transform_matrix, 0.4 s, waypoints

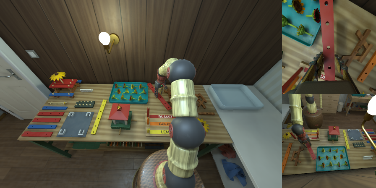R 647 -249 140, 1 0 -100, 12 -99 1, 39. Base. Camera 53 160 927, 62 -24 -74, -35 -94 0
matrix: 0.993 0.117 0.013 0.647 0.117 -0.993 -0.004 -0.249 0.012 0.005 -1.000 0.140; gripper: 0.039
base: 0.000 0.000 0.000

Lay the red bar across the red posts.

matrix: 0.843 0.538 0.001 0.566 0.538 -0.843 -0.005 -0.248 -0.002 0.005 -1.000 0.202; gripper: 0.025
